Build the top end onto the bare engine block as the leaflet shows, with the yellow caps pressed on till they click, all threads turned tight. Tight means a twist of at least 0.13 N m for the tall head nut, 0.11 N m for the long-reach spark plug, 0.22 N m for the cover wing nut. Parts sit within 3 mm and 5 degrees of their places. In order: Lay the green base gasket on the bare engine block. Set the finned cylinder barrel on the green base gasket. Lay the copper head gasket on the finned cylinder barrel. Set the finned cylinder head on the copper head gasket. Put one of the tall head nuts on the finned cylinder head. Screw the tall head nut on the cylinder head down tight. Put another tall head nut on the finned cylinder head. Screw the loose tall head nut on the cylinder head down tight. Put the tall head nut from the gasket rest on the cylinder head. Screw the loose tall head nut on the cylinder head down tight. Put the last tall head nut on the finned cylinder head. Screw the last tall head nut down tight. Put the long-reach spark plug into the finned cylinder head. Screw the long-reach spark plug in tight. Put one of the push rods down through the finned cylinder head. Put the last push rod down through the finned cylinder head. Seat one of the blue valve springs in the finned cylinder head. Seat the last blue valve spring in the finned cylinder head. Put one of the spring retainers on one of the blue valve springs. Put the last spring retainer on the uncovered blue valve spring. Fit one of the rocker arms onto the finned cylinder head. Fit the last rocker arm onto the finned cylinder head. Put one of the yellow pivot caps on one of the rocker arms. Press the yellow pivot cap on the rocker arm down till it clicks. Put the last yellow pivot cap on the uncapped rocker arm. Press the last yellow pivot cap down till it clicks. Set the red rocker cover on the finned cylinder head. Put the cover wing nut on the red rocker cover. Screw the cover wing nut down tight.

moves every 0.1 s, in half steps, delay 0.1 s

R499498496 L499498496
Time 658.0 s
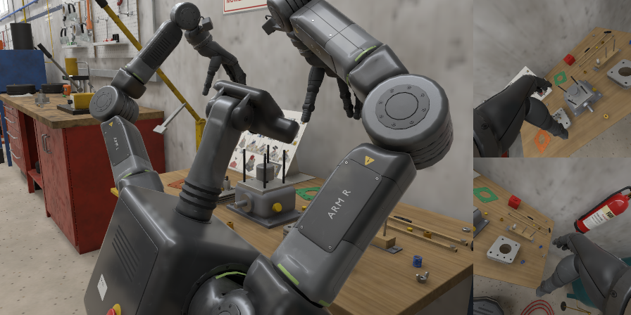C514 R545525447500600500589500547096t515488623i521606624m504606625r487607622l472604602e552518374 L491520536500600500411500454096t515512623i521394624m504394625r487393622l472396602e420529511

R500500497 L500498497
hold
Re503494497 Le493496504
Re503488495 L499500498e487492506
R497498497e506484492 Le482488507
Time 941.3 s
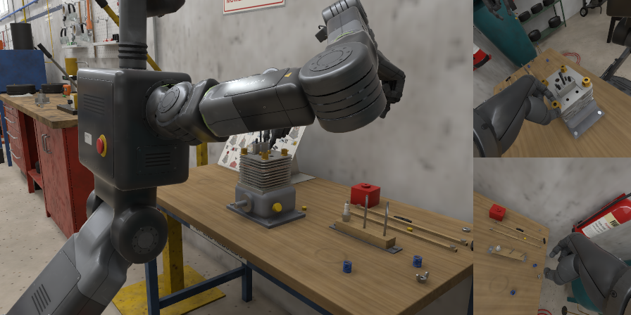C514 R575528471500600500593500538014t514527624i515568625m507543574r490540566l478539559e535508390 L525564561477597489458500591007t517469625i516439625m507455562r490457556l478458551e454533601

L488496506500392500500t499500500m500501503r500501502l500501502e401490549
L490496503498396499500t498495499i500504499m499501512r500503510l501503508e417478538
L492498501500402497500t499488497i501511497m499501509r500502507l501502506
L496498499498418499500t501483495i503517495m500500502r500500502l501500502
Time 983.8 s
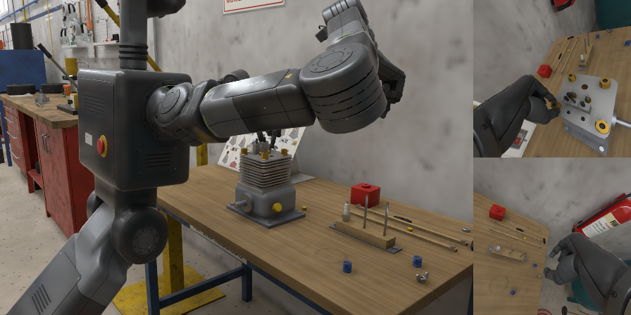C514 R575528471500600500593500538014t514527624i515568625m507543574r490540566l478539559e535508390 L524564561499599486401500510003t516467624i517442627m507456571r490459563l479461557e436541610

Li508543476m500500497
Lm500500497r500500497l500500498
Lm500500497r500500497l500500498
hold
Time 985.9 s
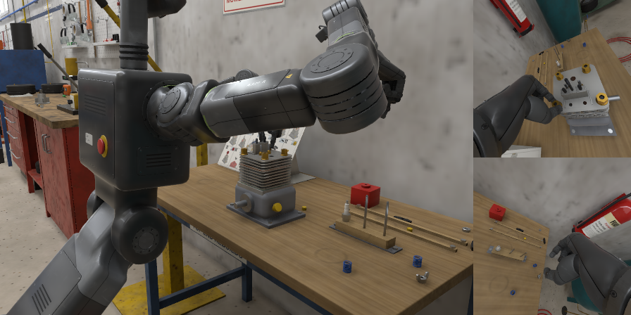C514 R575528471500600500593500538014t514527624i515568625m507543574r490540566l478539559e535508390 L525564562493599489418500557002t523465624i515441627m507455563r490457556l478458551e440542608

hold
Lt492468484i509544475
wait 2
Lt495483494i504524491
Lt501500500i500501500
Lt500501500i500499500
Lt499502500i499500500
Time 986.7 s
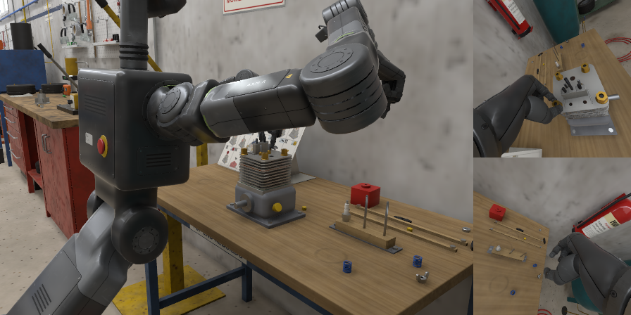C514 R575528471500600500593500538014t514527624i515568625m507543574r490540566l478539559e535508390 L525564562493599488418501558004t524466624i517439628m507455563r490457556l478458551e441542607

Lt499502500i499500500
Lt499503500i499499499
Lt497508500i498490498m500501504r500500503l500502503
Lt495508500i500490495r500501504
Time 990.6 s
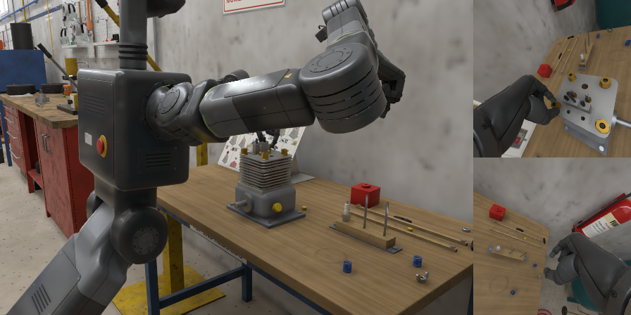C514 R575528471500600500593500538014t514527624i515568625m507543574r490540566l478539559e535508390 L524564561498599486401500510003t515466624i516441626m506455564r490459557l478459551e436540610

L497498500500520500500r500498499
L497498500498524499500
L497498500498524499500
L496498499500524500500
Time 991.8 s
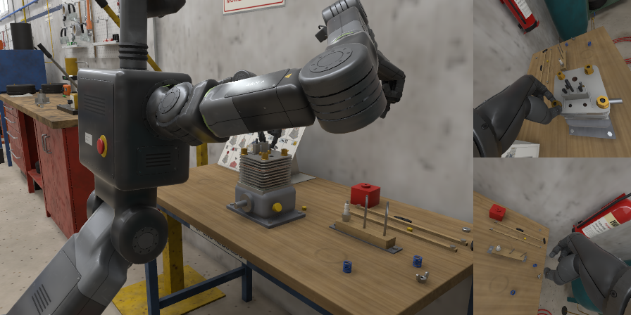C514 R575528471500600499593500538014t514527624i515568625m507543574r490540566l478539559e535508390 L525565562493599488414501552003t522466624i516441626m506455563r490457556l478458551e439542608

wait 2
Lt495483494i503519493
Lt501500500i500501500
Lt500501500i500499500
Lt500502500i500499500
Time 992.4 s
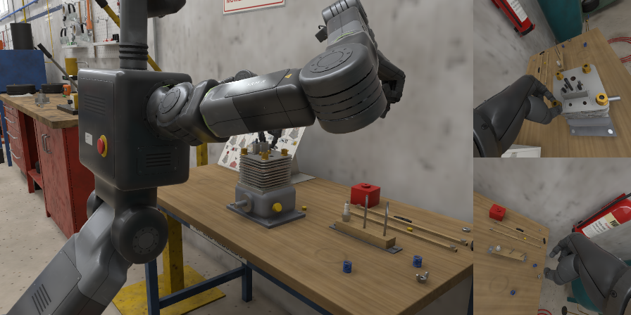C514 R575528471500600500593500538014t514527624i515568625m507543574r490540566l478539559e535508390 L525564562493599488416501555004t523466624i515440626m506455563r490457556l478458551e440542608

L496498499i500499499
Lt500503500i500499499
Lt497506500i500495499m500502503r500502504l500502502
Lt495505500i500494499m500501504r500501503l501503503
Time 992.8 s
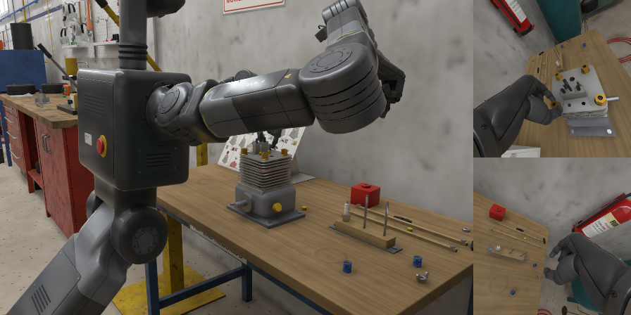C514 R575528471500600500593500538014t514527624i515568625m507543574r490540566l478539559e535508390 L524564561493599488417500555008t523469624i515437626m506455563r490457556l478458551e440542608

L497498500t494503500i500496500m500501507r500502507l501502505
Li500499500r500500504
Lt497501500m500500503r500500504
Lm500500502r500500502l500500502
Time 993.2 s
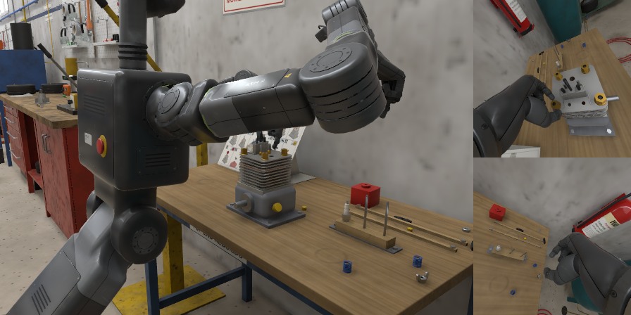C514 R575528471500600500593500538014t514527624i515568625m507543574r490540566l478539559e535508390 L524564561492599488417500555014t517473624i515431625m506456570r490459562l479461556e440542608

Li500501500m500500502r500500502
Lm500500502r500500502l500500502
Lm500500502
R496502505500498500500t501502500i500499500 L497494500m500500502r500501501l500500502
R497532528500490500500t501503500i500497500 L497476500m500500502r500501501
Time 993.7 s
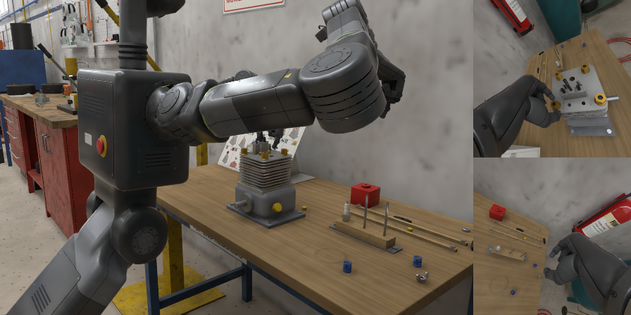C514 R575528471500600500593500538014t514527624i515568625m507543574r490540566l478539559e535508390 L524564561492599488417500555015t515474624i515432625m506457573r490459565l478461559e440542608

R498566553500480500500t502514496i502486496m500500498r500500498l501500499 L495456504
R497588568500476500500t500501500i500499500m499500500r500501500l501500500 L477440520
R497590570500474500500t501510497i501491497m500500499r500500499l500500499 L457436540503496500500e462464521
R494588571501474498500t499493502i499507502m500500502r500500501l500500501 L436442559504494498500
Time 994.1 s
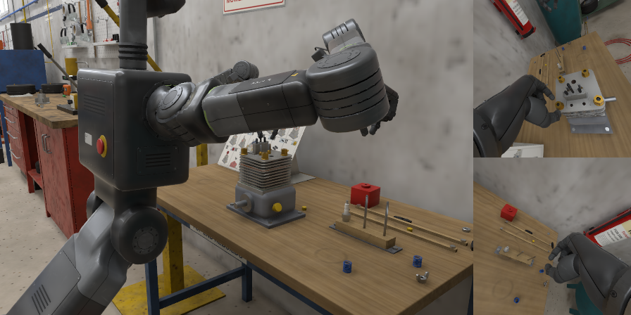C514 R575542481500600499587501549003t516534623i516561624m506543573r490540565l479539559e537509392 L522556564493599488417500555014t515474624i515432625m507457574r490460566l478461560e440539608

R494588571501474498500i499505502m500500501 L422454567504494498500
R496588569501474498500e529494544 L420464570504494498500
R497590568502474501500e532496551 L423466570504494498500
R498590569503474500500e532496557 L422466571504494498500
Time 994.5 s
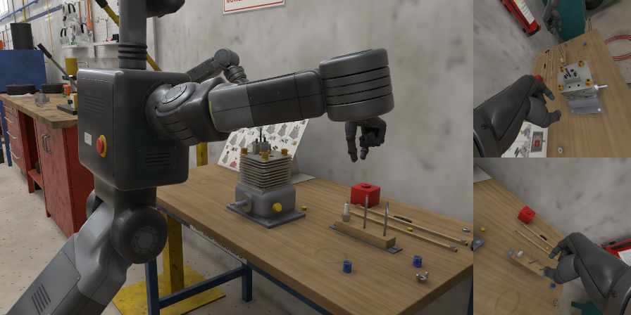C514 R575560495500600499576500564011t515529624i515565626m506543574r490540566l479539560e543508400 L507547577495599491414500551014t515474624i515432625m507457574r490460566l478461560e426534614

R498590566501476498500e534506561 L420466570504494498500
R498584559501478498500e531510558 L422466571504494498500
R497576548503482500500 L423464570504494498500
R498564529503488500500 L421466569504492498500
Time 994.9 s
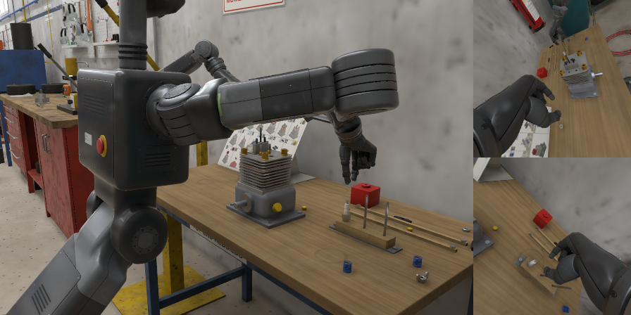C514 R575578508500600500565500576011t515528624i515566626m506543574r490540566l479539560e549508412 L492540592497600494412501547014t515474624i515432625m507457574r490460566l478461560e408531616

R499548512 L422466567506492499500
R499526502 L423466570506494499500
L424464568504494498500
L429468562503494500500
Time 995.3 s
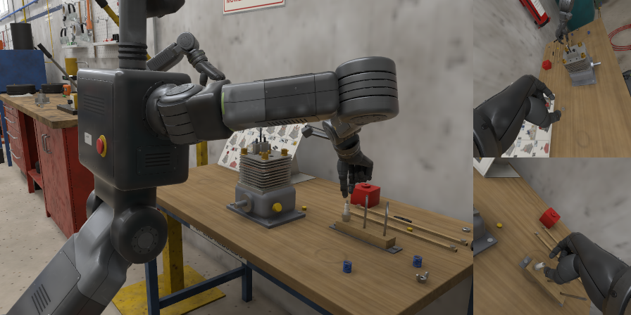C514 R575587511500600500562500578011t515528624i515566626m506543574r490540566l479539560e552512417 L476533607499600497410501543014t515474624i515432625m507457574r490460566l478461560e394528615

L436472555504494501500e460484490
L452478544e469486492
L466484532503498500500
L481490516
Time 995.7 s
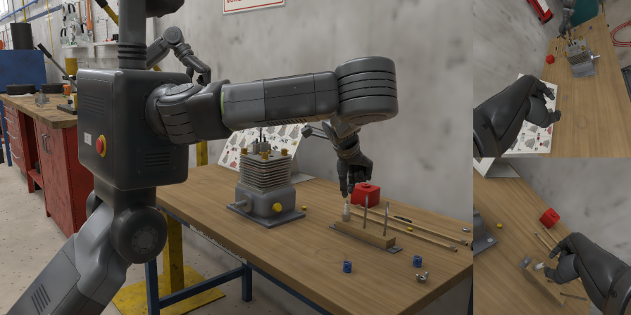C514 R575587511500600500562500578011t515528624i515566626m506543574r490540566l479539560e552512417 L464529618500600499408500540014t515474624i515432625m507457574r490460566l478461560e385525612

hold
hold
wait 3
L501498496
hold
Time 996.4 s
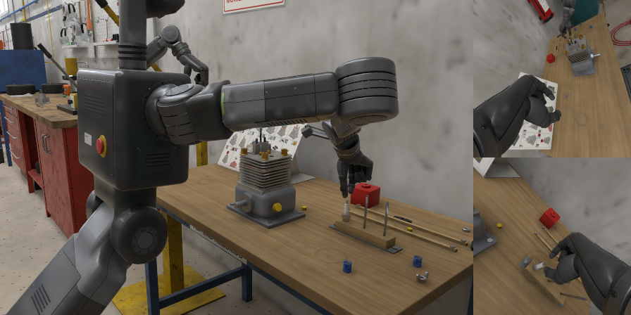C514 R575587511500600500562500578011t515528624i515566626m506543574r490540566l479539560e552512417 L463528619500600499408500539014t515474624i515432625m507457574r490460566l478461560e384525612

hold
L500498497
hold
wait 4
R498520499
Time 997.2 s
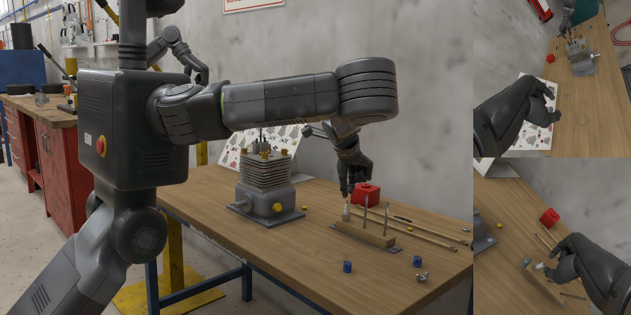C514 R575587511500600500562500578011t515528624i515566626m506543574r490540566l479539560e552512417 L463528619500600499408500540014t515474624i515432625m507457574r490460566l478461560e384525612

R498540499497500500500
R497548498
R500538497e505532504
R500522497
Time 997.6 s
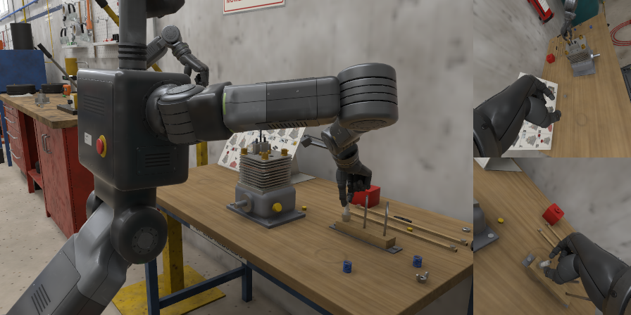C514 R574594511500600499562501578011t515528624i515566626m506543574r490540566l479539560e553515419 L463528619500600499408500540014t515474624i515432625m507457574r490460566l478461560e384525612

hold
hold
R498498499t500503500i500496500
Rt500505500i500494500
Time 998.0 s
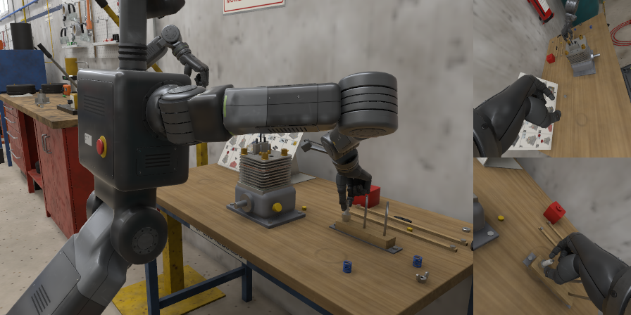C514 R575596511500600499562501578011t515528624i515565626m506543574r490540566l479539560e553518419 L463528619500600499408500540014t515474624i515432625m507457574r490460566l478461560e384525612

Rt500505500i500493500
Rt500504500i501493500
Rt500504500i501493499
Rt500504500i501495499
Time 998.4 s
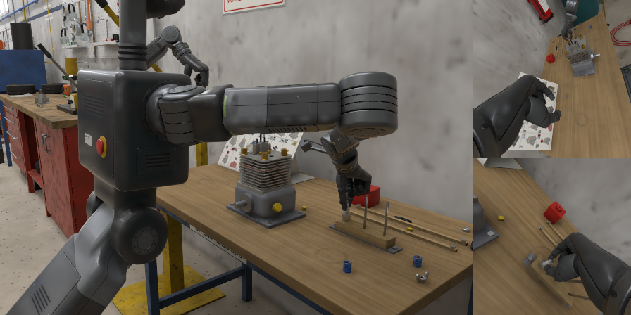C514 R575596511500600499562501578002t515533625i516558626m506543574r490540566l479539560e553518419 L463528619500600499408500540014t515474624i515432625m507457574r490460566l478461560e384525612

Ri501495498
Rt501508497i502490497m500500498r500500498l500500498
Rt501513495i502486495m500500497r500500497l501500497
Rm500500497
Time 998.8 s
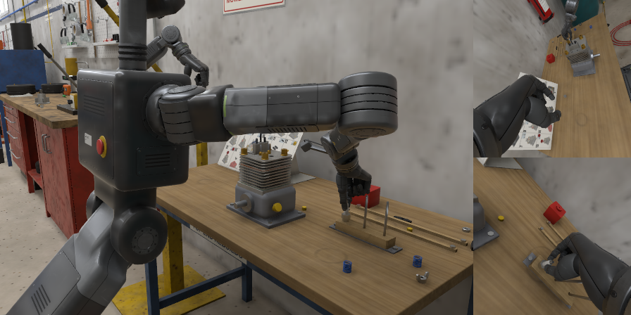C514 R575596511500600499562501578001t515534625i517556626m506544573r490540565l479539559e553518419 L463528619500600499408500540014t515474624i515432625m507457574r490460566l478461560e384525612

Rt501514496i502486495m500500497r500500497l501501497
Rm500500497r500500497
Rt502513496m500500497l500500498
Rm500500497r500500497l500500498
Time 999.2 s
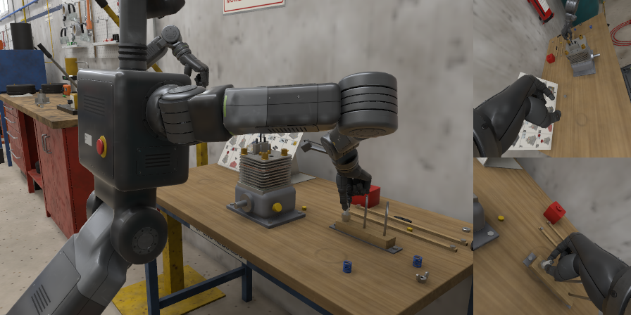C514 R575596511500600499562501578000t515535624i516556626m506544569r490540561l479540555e553518419 L463528619500600499408500540014t515474624i515432625m507457574r490460566l478461560e384525612

hold
Rm500500497r500501497l500501498
hold
Rm500500497l500501498
R500498497r499501498
hold
Rm500501498l500501499
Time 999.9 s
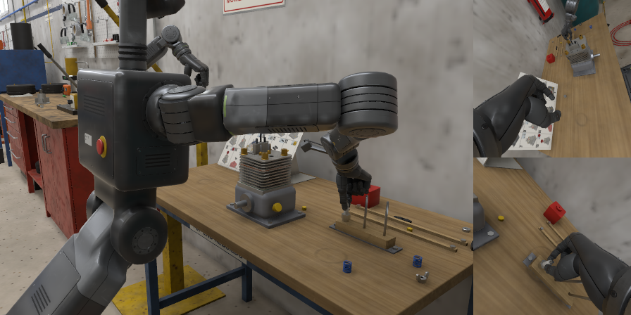C514 R575596511500600499562501578000t515535624i516556626m506544564r490541557l478541552e553518419 L463528619500600499408500540014t515474624i515432625m507457574r490460566l478461560e384525612

Rm500501499r500502499
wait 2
R500492497
R500486497
R498478499
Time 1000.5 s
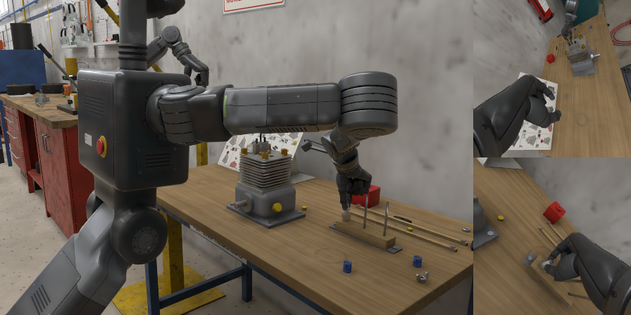C514 R575596510500600499562501578001t515535624i516556626m506545563r490543556l478542551e553518418 L463528619500600499408500540014t515474624i515432625m507457574r490460566l478461560e384525612

R498474499
R498466499
R497460500
R482442511500494500500
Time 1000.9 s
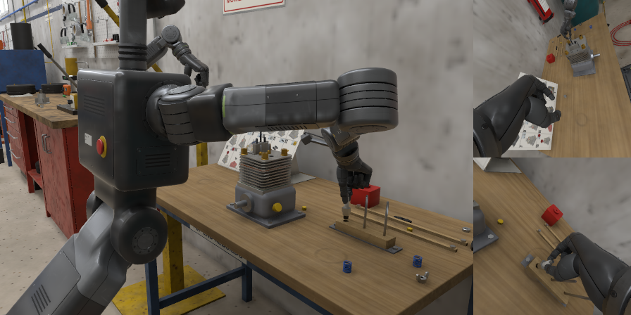C514 R575590510500600499562501578001t515535624i516556626m506545563r490543556l478542551e553516417 L463528619500600499408500540014t515474624i515432625m507457574r490460566l478461560e384525612

R462424521500488500500
R442418534500482500500
R431426538500480500500e500462523
R425430544500476500500e501458528
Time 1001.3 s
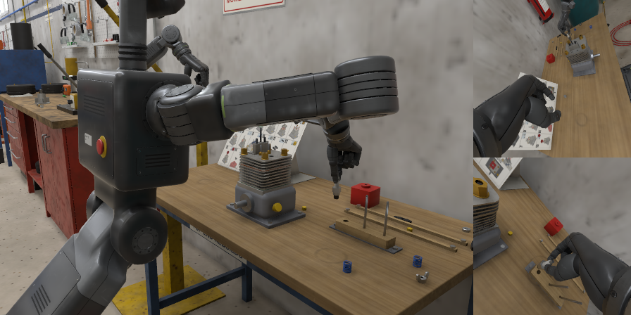C514 R566576516500600499555500584001t515535624i516556626m506545563r490543556l478542551e552511418 L463528619500600499408500540014t515474624i515432625m507457574r490460566l478461560e384525612

R425430544500476500500
R425434544499476502500
R426430542499478502500
R426430542500478500500
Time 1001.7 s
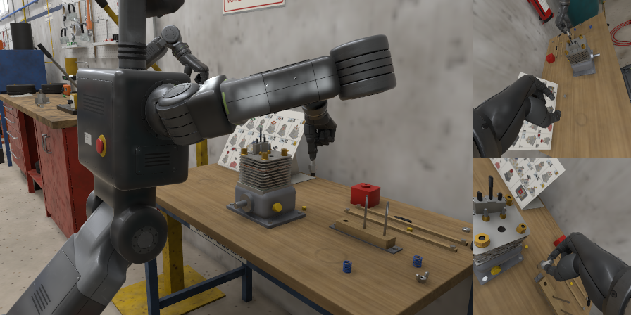C514 R551563525500600499540501591001t515535624i516556626m506545563r490543556l478542551e552503424 L463528619500600499408500539014t515474624i515432625m507457574r490460566l478461560e384524612

R425432544500476500500e495458546
R425434544500476500500e491454548
R425438544500478500500e490458553
R430458540500480500500e493468550
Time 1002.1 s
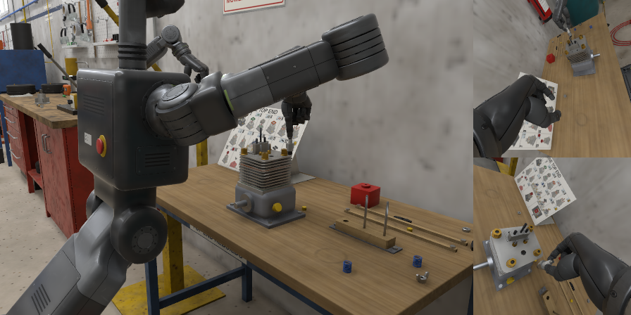C514 R534548535501600498523501597001t515535624i516556626m506545563r490543556l478542551e551492436 L463528619500600499408500540014t515474624i515432625m507457574r490460566l478461560e384525612

R438484533502482501500
R463514520
R485528506502496501500
R500524497
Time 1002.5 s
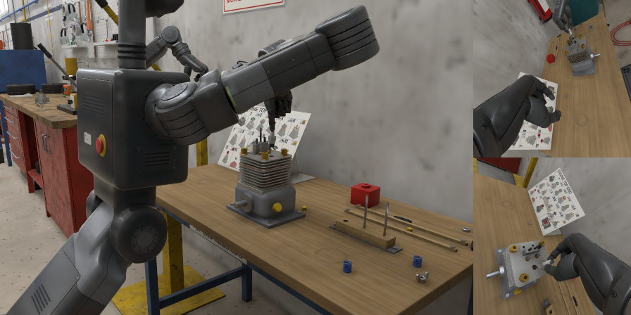C514 R525548541501600499515501599001t515535624i516556626m506545563r490543556l478542551e550490443 L463528619500600499408500539014t515474624i515432625m507457574r490460566l478461560e384524612

R501508496
hold
Rt503514495
hold
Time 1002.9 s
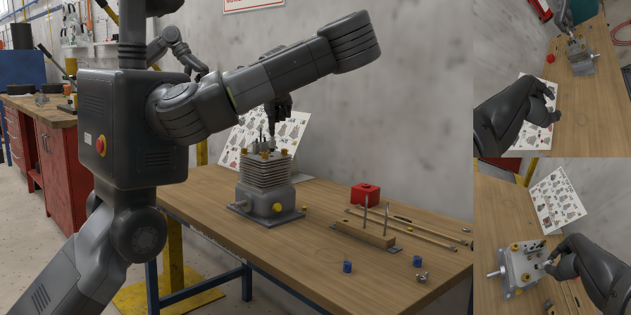C514 R525550540501600499515501599001t515535624i516556626m506545563r490543556l478542551e551492443 L463528619500600499408500540014t515474624i515432625m507457574r490460566l478461560e384524612

hold
hold
hold
hold
R500508497503500500500
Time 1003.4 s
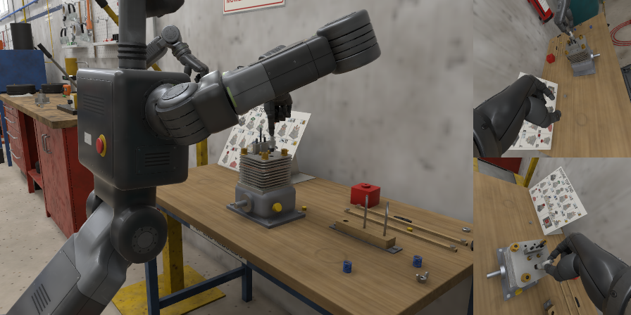C514 R525550540501600499515501599001t516535624i516556626m506545563r490543556l478542551e551492443 L463528619500600499408500539014t515474624i515432625m507457574r490460566l478461560e384524612

R500518497504500501500
R500518497504500501500t501513496
R500510497
R500508497
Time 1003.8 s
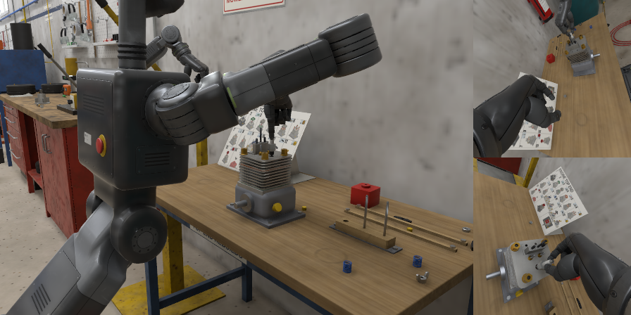C514 R525553541500600501515499599001t516535624i516556626m506545563r490543556l478542551e552493443 L463528619500600499408500540014t515474624i515432625m507457574r490460566l478461560e384524612

R500508497
R500508497
R500506497
hold
